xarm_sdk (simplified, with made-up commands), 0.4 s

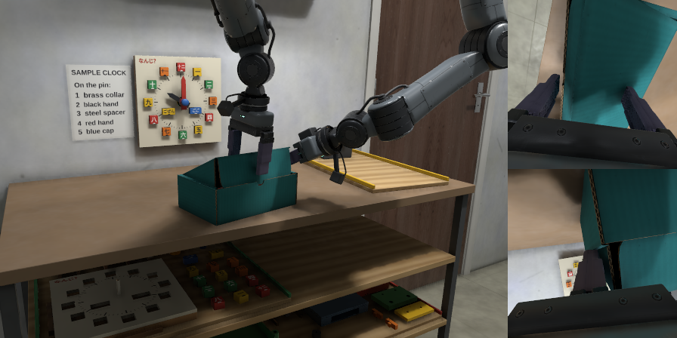R 359 -153 97, 87 -15 -48, 17 99 1, 0. L 398 -35 115, 12 -5 -99, 91 -40 13, 94. Base. Camera -19 775 314, 43 -87 -23, -89 -45 1
right.set_servo_cartesian([359.2, -152.7, 97.0, 179.2, 61.5, 169.6])
right.set_gripper_position(0)
left.set_servo_cartesian([398.4, -35.0, 115.3, 172.6, 0.1, 66.3])
left.set_gripper_position(850)
base.move(0.0, 0.0, 0.0)

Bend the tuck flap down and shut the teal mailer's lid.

right.set_servo_cartesian([354.1, -151.0, 88.2, 179.9, 59.9, 170.4])
left.set_servo_cartesian([388.9, -30.3, 87.6, 173.9, 0.2, 66.3])
left.set_gripper_position(848)
base.move(0.2, 0.1, 0.0)
